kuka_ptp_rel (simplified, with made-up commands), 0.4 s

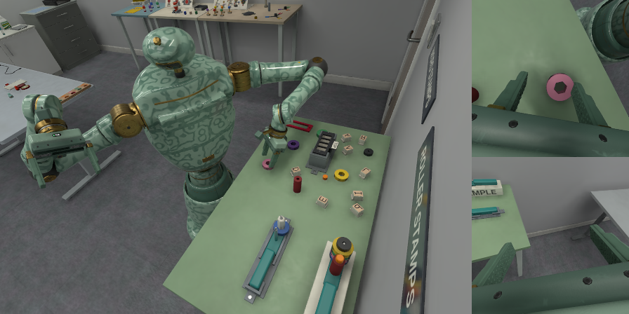R joints 12 76 61 138 -132 118 -33, 377 -403 386, 87 3 -49, 25 -88 40, 110. L joints 101 65 -99 134 -109 81 -58, 358 190 71, -5 -31 -95, -98 21 -1, 65. Torso joints 271. Base. Camera 962 -195 805, -66 27 -70, 48 87 -12

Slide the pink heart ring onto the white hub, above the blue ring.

L: PTP_REL {A1 -2.03, A2 2.07, A3 -2.17, A4 1.61, A5 -1.52, A6 -0.54, A7 -6.56}
